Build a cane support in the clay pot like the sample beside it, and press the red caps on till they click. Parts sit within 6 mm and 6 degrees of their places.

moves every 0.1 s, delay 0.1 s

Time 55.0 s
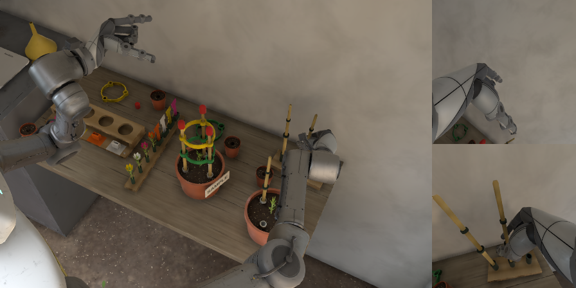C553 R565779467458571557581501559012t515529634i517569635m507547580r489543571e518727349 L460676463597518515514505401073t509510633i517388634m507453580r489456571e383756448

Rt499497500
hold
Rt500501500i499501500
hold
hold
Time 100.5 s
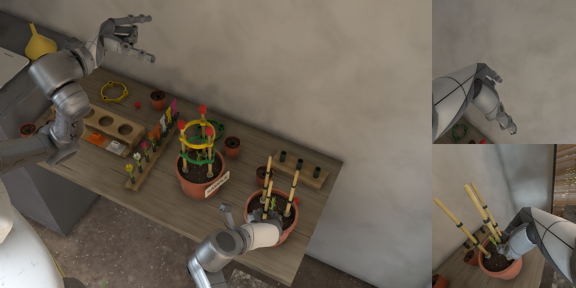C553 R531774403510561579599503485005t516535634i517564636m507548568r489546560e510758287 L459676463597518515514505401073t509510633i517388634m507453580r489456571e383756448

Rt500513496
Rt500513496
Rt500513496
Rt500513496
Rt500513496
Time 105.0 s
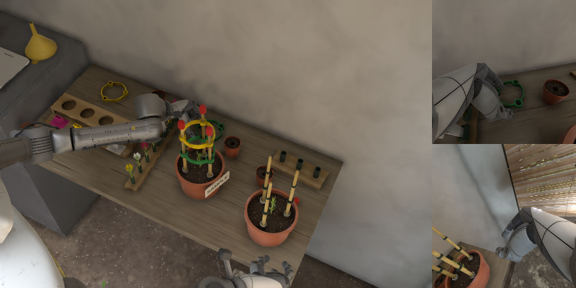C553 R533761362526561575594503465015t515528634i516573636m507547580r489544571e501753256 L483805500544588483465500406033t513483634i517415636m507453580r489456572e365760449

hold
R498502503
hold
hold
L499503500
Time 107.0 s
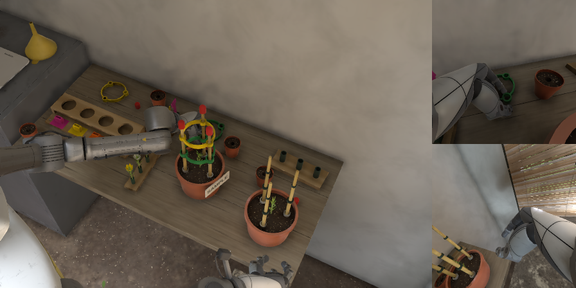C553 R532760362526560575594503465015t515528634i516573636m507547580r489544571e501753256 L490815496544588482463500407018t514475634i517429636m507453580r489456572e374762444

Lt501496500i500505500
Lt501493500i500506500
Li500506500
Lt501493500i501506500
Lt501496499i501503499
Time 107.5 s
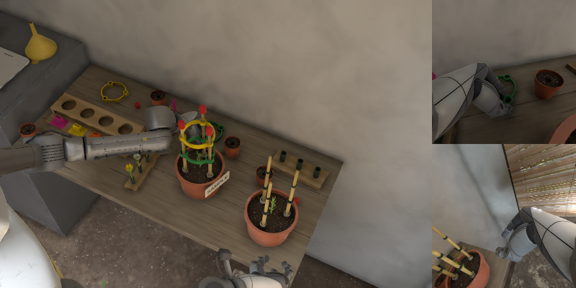C553 R533761362526560575594503465015t515528634i516573636m507547580r489544571e501753256 L490815496544588482463499407012t514474635i517437636m507453580r489456572e375762445

L499506501t501489498i501508497m500500499r500500499
L499496501t502483496i502514495m500500496r500500497
L499483501t503478494i503517493
L499466501501501500500t502482495i503515494m500500496r500500497
L499453502500503500500t501489497i502510496m500500497r500500497e510483515
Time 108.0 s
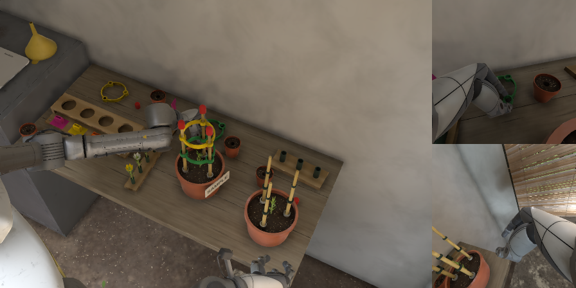C553 R533761363526561575594503465015t515528634i516573636m507547580r489544571e501753256 L491810496543588482463500407009t515471634i517438636m507453577r489456569e374762445

L499446503500504500500t501488497i502512496m500500497r500500497e513477520
L500443505500505500500t501486497i501514495m500500497r500500497e517474521
L502444505499505500500t502484496i502516494m500500497r500500497e523473519
L505445504499505500500t502482495i503517493m500500497r500499497e528472518
L510448497499505500500t502481495i503518493m500500497r500499497e533473515
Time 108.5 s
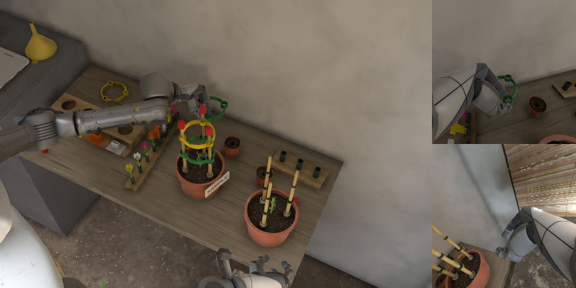C553 R533760362526560575594503465015t515528634i516573636m507547580r489544571e501753256 L491782498542588480457500410010t515472634i517438636m507453572r489456564e369752456

L516449487500506500500t501486497i502513496m500500497r500499497
L519452478500506500500t501491498i500508497m500499497r500499498
L521455473499506500500t501491498r500499499
L522459469499507500500t501489498i502511496r500498499
L523461466499507500500t501491498i502509497
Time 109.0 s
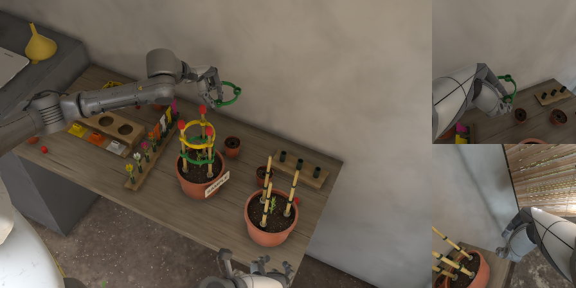C553 R533761362526561575594503465015t515528634i516573636m507547580r489544571e501753256 L501756488540588476448500415011t515472634i517438636m507452568r489455561e375742462

L523463465499506500500t501489498i502511497
L523464464499506500500t501487497i501513496e558473494
L524466461500507499500t502485497i502514495e559472491
L524468460500506499500t502484496i503516494
L523473457499506500500t501486497i502514495
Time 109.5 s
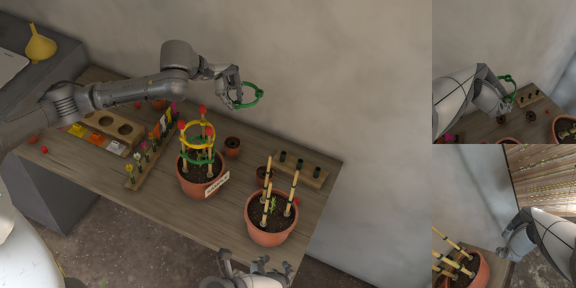C553 R533761362526561575594503465015t515528634i516573636m507547580r489544571e501753256 L514736468537589472439500421010t515472634i517438636m507452568r489453560e388734463

L522476455499506500500t502484496i502516494
L520481451499506500500t502482495i502517493
L519486448499506499500t502481495i503518493
L516494446499506499500t502481495e556484471
L514499445499505500500t502481495
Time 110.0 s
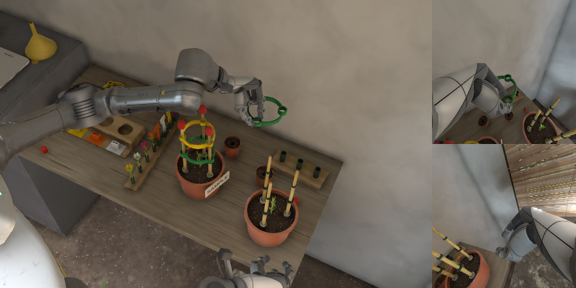C553 R533761362526561575594503465015t515528634i516573636m507547580r489544571e501753256 L525726442534588468431500428010t515471634i517439636m507452568r489453560e404729458

L510505446499504500500t502483496i503516494
L508509446499504500500t502481495i503517493e549492464
L506514449499504500500t502481495i503518493e543486471
L504516455t502484496i503515494e538479478
L501515466499502499500t502482495i503517493e535476482
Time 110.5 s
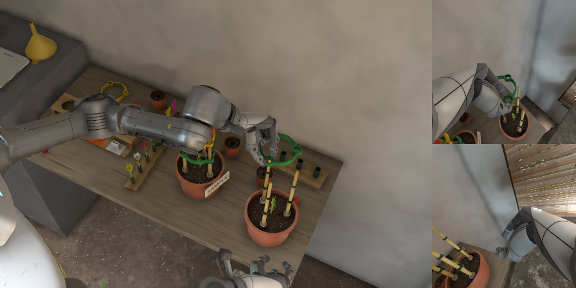C553 R533761362526560575594503465015t515528634i516573636m507547580r489544571e501753256 L530730414531589465426500433010t515472634i517439636m507452568r489453560e414730451

L500512478t502481495e534482479
L499506490t502481495
L498503497t501486497i502512496
Lt501491498i501508497
L499501501t501491498
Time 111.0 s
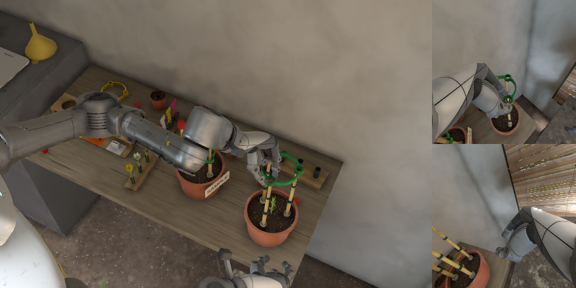C553 R533761362526560575594503465015t515528634i516573636m507547580r489544571e501753256 L531734405531588465425500434010t515472634i517438636m507452568r489453560e415728451

L499501501500500500500t501491498
Lt501491498r500501501
hold
L499502502501498501500
L499503503502497501500
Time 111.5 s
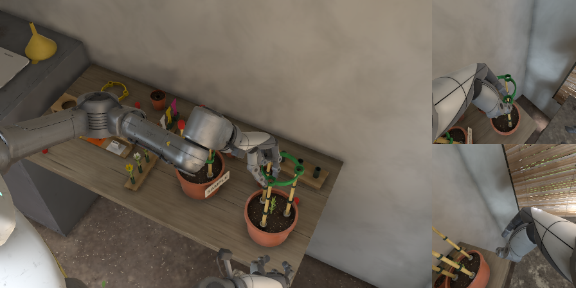C553 R533761362526561575594503465015t515528634i516573636m507547580r489544571e501753256 L531734405531588465425500434011t515472634i517438635m507452568r489454561e415728451

L499504503502497501500
L499504503502498501500
L499506502
L499508501
L499511501
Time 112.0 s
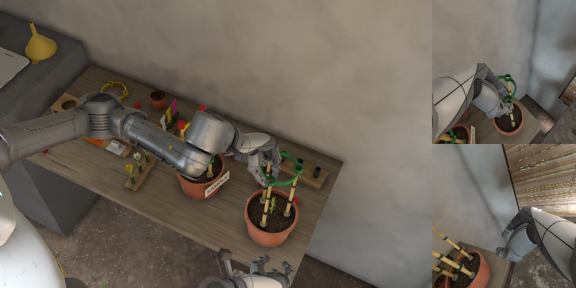C553 R533761362526561575594503465015t515528634i516573636m507547580r489544571e501753256 L531736407531590470428501431011t515472634i517438635m507452568r489454561e416727450

L498514501
L498521501
L499528501
L499533501e522504476
L498534501e522504476
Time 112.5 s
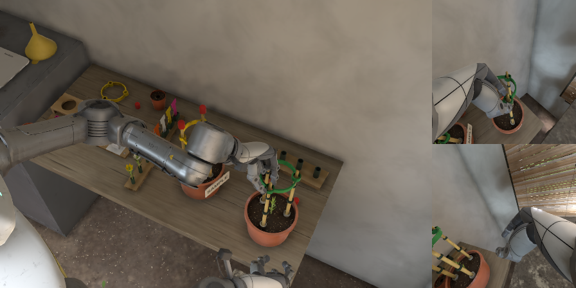C553 R533761362526561575594503465015t515528634i516573636m507547580r489544571e501753256 L531744407530590470428501431011t515472634i517438635m507452568r489454561e414732449

L498534502e522505476
L498535501e522506475
L499535501
L499533501
L498528501
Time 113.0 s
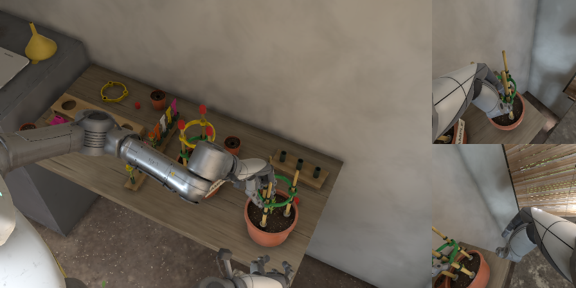C553 R533761362526561575594503465015t515528634i516573636m507547580r489544571e501753256 L531763407530590469428501431011t515472634i517438635m507452568r489454561e410740446

L498521501
L498513501
hold
hold
hold
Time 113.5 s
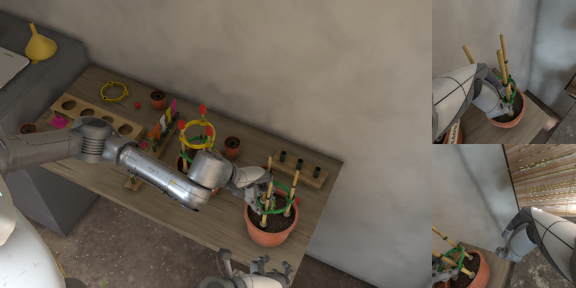C553 R533761362526561575594503465015t515528634i516573636m507547580r489544571e501753256 L531771407531590469428501431011t515472634i517438635m507452568r489454561e408745444

L499501501
Lt500493499i501507498
L499502501t500498500i500502500
Lt500501500i500499500
L498502501
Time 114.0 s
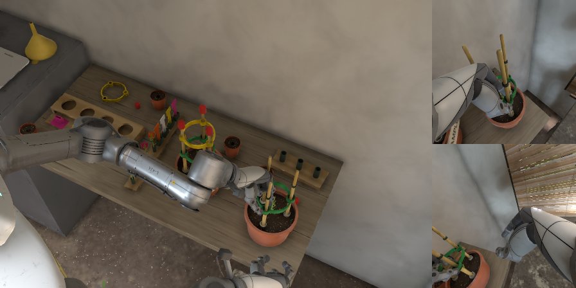C553 R533761362526561575594503465015t515528634i516573636m507547580r489544571e501753256 L531771407531590469428501431012t515473635i517437636m507452568r489454561e408745444

Lt500501500
Li500499500
Lt499503500i499497500
Lt499506499i499491499m500500502r500501503
L498500501t499507499i499486499m500500505r500501506
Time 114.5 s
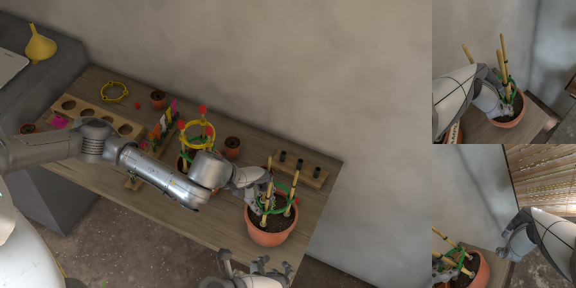C553 R533761362526561575594503465015t515528634i516573636m507547580r489544571e501753256 L531771407531590469428501431016t514475635i517435636m507452568r489454561e408745444

L496492503t499508499i500485500m500501504r500501506
L493484506t499506500i500489501m500501508r500501506
L489484507t499503500m500500506r500501504e525483492
L484490507499498500500t500500501i500498500m500500506r500501503e522488492
L474498507499495500500t500498500m500500503e514497491
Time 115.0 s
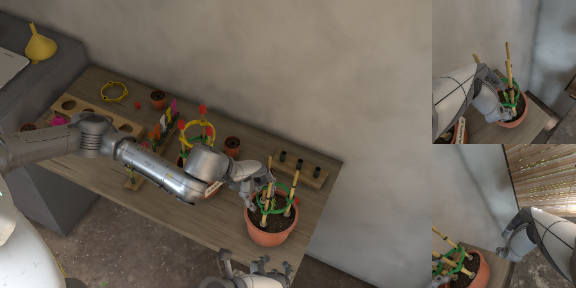C553 R533761362526560575594503465015t515528634i516573636m507547580r489544571e501753256 L528766409531590470428501430033t513484634i516418636m507453577r489456570e407743447

L464504507500493499500t501497500r500500501e506506490
L454508507500491499500m500500501e499511490
L447511508500489499500e495515490
L444512509500487499500e493517488
L444514509500486499500e494518486
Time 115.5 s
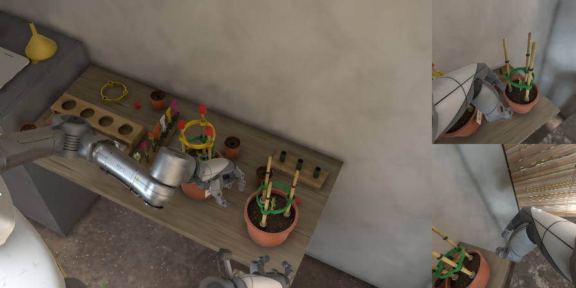C553 R533761362526560575594503465015t515528634i516573636m507547580r489544571e501753256 L507767412537589475440502420030t513481634i516418635m507453580r489456571e392750450

L444514512500485500500e494517486
R498503503 L445514517500484500500e494516487
L448513522500483499500e493514488
L449513527500482499500e494512488
L452512531500482499500e495510489
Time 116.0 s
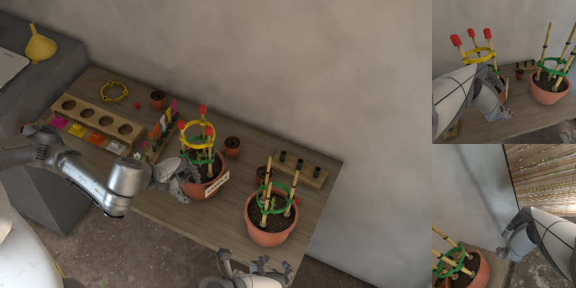C553 R533761362526560575594503465015t515528634i516573636m507547580r489544571e501753256 L482772419544589485461504408030t513481634i516418635m507453580r489456571e370760449

L454511535500482499500e497509491
L456510538500481499500e499508492
L458510541500480499500e501507492
L461509543500480499500e504506493
L463509545500480499500e507506495
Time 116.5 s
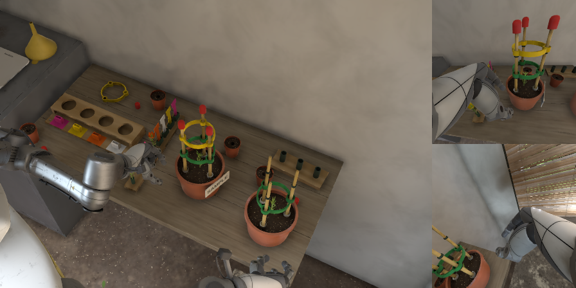C553 R533761362526560575594503465015t515528634i516573636m507547580r489544571e501753256 L458775439549587502496504400030t513481634i516418635m507453580r489456571e349762447

L465509546500480499500e511506496
L467509548501480499500e513505497
L468510549501480499500e516505498
L470511549500480498500e519506498
L472513549500480498500e522507499
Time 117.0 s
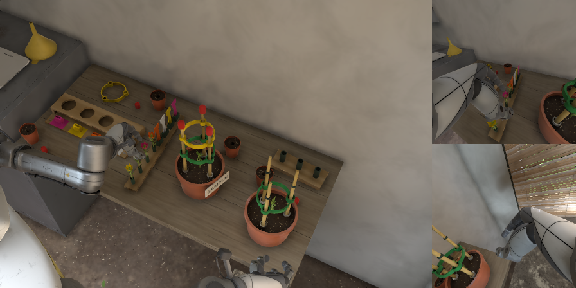C553 R533761363526561575594503465015t515528634i516573636m507547580r489544571e501753256 L442777460548586517527504404030t513481634i516417635m507453580r489456571e335760446

L474514550501480499500e525506500
L475516550501480499500e527506502
L477517550501480499500e529506503
L478519551500481499500e531506504
L479519551500482499500e533505505
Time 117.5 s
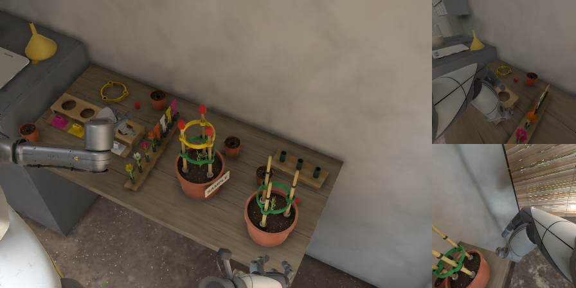C553 R533761362526561575594503465015t515528634i516573636m507547580r489544571e501753256 L428784488541585534560503420030t513481634i516417635m507453580r489456571e331759445

L481520551501483498500e534505506
L482521551501483498500e536504507
L483522551501483499500e538502509
L484523550500484499500e540501510
L485523551500486499500e541499510
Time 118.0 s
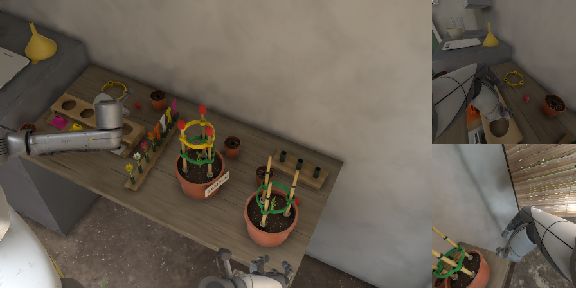C553 R533761362526561575594503465015t515528634i516573636m507547580r489544571e501753256 L419793514531584545581501442030t513481634i516417635m507453580r489456571e336759447

L486524550500487499500e542497511
L488522547501488499500e542495511
L490520541501490499500
L492516532500493500500
L494512523500495500500
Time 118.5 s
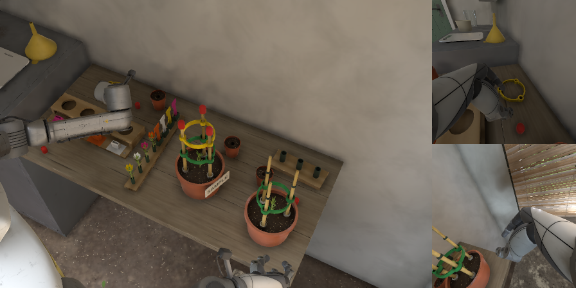C553 R533761363526561575594503465015t515528634i516573636m507547580r489544571e501753256 L412803538523583551592500460030t513481634i516417635m507453580r489456571e348757452

L497508513
hold
hold
hold
hold
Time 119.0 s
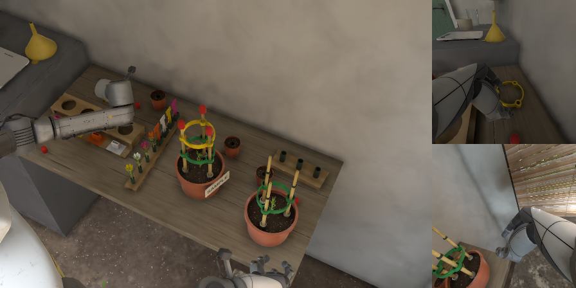C553 R533761362526561575594503465015t515528634i516573636m507547580r489544571e501753256 L411805542521583552593500463030t513481634i516417635m507453580r489456571e353756453

hold
hold
hold
L501503502
hold
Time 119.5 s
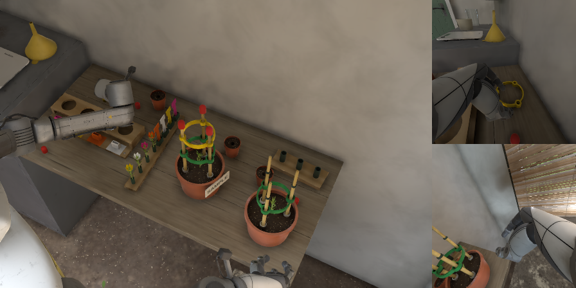C553 R533761362526561575594503465015t515528634i516573636m507547580r489544571e501753256 L411805542521583552593500463030t513481634i516417635m507453580r489456571e353756453

hold
hold
L503510507t501497500i500504500
L506518513500499500500t501496500i500505500
L508522515t501496500i500505500
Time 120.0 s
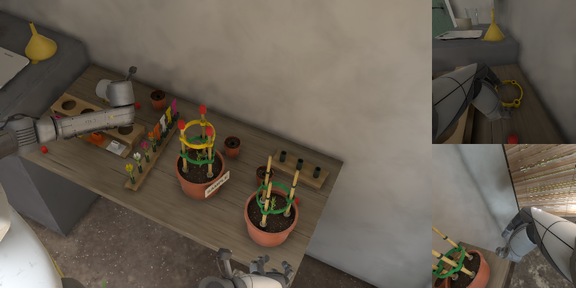C553 R533761362526561575594503465015t515528634i516573636m507547580r489544571e501753256 L412807544521583552593500463028t514480634i516419635m507453580r489456571e355756453

L508521514t501496500i500505500
L506520513t501496500i500505500
L505517512i500505500
L503511508t501496500i500505500
Li500505500
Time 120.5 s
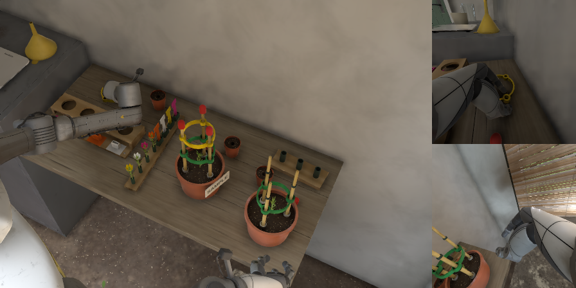C553 R533761362526561575594503465015t515528634i516573636m507547580r489544571e501753256 L415815550520583552593500464017t515473634i517427636m507453580r489456571e368755454

Lt500498501i500505500
Lt500497501i500505500
R498502503 Lt500496500i500506500
Lt501494500i500506500
Lt501494500i500506500
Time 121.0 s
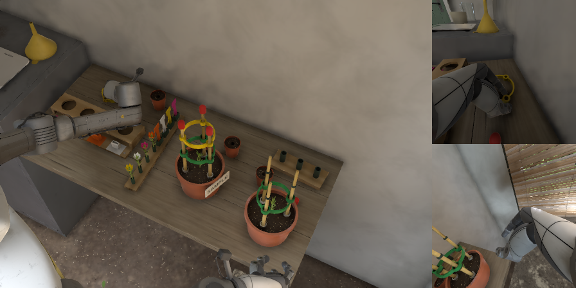C553 R533761362526560575594503465015t515528634i516573636m507547580r489544571e501753256 L415815550521583552593499463013t515472635i517433636m507453580r489456571e369754454

Lt501494500i501506500
Lt501496500i501503500
Lt501492498i501507497
L498506502t501485496i502513495m500500497r500500497
L498498502t502480494i503517493
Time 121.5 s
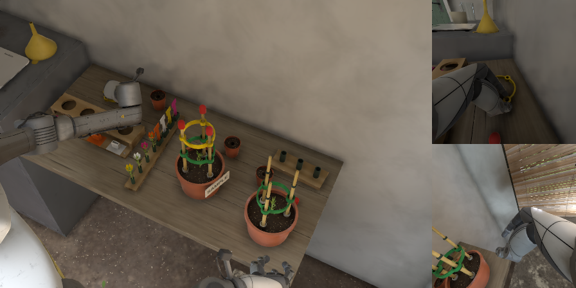C553 R533761362526560575594503465015t515528634i516573636m507547580r489544571e501753256 L416815550521583552593499463008t515470635i517439636m507453580r489456571e369754454

L498488501500500501500t502481494m500500496r500500497
L502477496500502500500t501483495i502515495m500500497r500500497e489497505
L506472490500505500500t501489497i501510497m500500497r500500497e485497504
L509466483500508500500t501488497i501512496m500500497r500500497e484498503
L512460479500510500500t501486496i502515494m500500497r500499497e486497503
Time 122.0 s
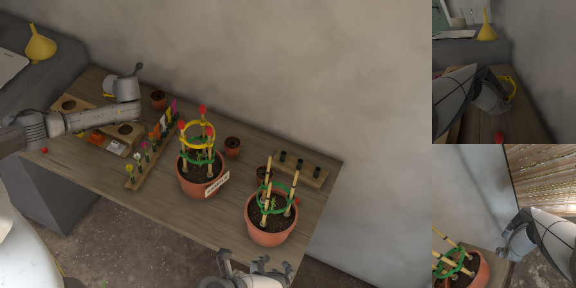C553 R533761362526561575594503465015t515528634i516573636m507547580r489544571e501753256 L417805548523583551591500459006t516467634i517438636m507453574r489456566e361754456

L514456476500511500500t502485496i503517494m500500497r500499497e489496504
L515455474499512500500t501483495i503518493m500500497r500499497e493494505
L516455474499514500500t502482495i503518493m500500497r500499497e497492506
L515455474499515500500t502482495m500500497e501490508
L516455473500515500500t502482495m500499497r500499499e506490509
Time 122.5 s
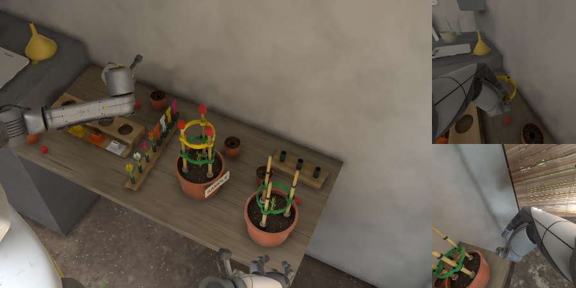C553 R533761362526561575594503465015t515528634i516573636m507547580r489544571e501753256 L425781534533583545581500441006t516467634i517439636m507452570r489455561e348751457

L516456472500515500500t502482495e511489510
L518458471499516500500t502482495e516489511
L520460470499517500500t501482495e521488512
L522463468499518500500t501482495e526489512
L524465466499518500500t501482495e532489512
